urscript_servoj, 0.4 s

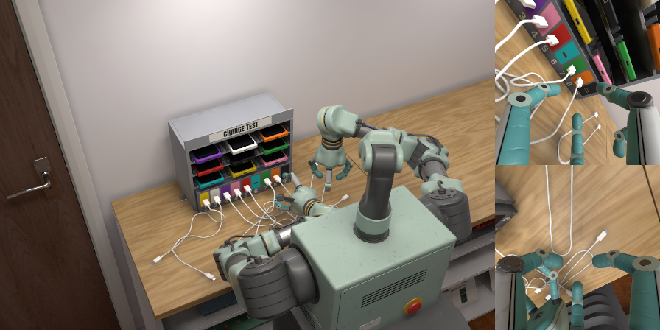R joints 64 37 -57 102 126 -141 -94, 498 -217 89, 0 0 -100, -91 -41 0, 47, tips 0 -32 132, 27 16 132, -27 16 132. L joints 49 -1 -87 98 17 -120 -56, 544 -99 73, 95 1 -31, 31 -1 95, 62, tips 0 41 147, 32 -20 146, -33 -19 146. Torso joints 391. Base. Camera -544 495 1253, 69 -30 -66, -42 -91 -3
servoj([1.1103, 0.6527, -0.9942, 1.7850, 2.2075, -2.4583, -1.6426]) # right
rq_move(170) # right
set_thumb([0.000, -0.032, 0.132]) # right
set_index([0.027, 0.016, 0.132]) # right
set_middle([-0.027, 0.016, 0.132]) # right
servoj([0.8521, -0.0205, -1.5148, 1.7073, 0.3019, -2.0982, -0.9787]) # left
rq_move(144) # left
set_thumb([0.000, 0.041, 0.147]) # left
set_index([0.032, -0.020, 0.146]) # left
set_middle([-0.033, -0.019, 0.146]) # left
set_torso([0.391])
set_base([0.000, 0.000, 0.0000])

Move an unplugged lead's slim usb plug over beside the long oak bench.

servoj([1.1006, 0.6356, -0.9907, 1.7876, 2.2049, -2.4682, -1.6746]) # right
set_index([0.028, 0.016, 0.132]) # right
servoj([0.7630, 0.0676, -1.2845, 2.0916, 0.5215, -2.3941, -1.0972]) # left
rq_move(56) # left
set_thumb([0.000, 0.064, 0.146]) # left
set_index([0.054, -0.032, 0.146]) # left
set_middle([-0.054, -0.031, 0.146]) # left
set_torso([0.392])
set_base([0.000, 0.000, -0.0001])
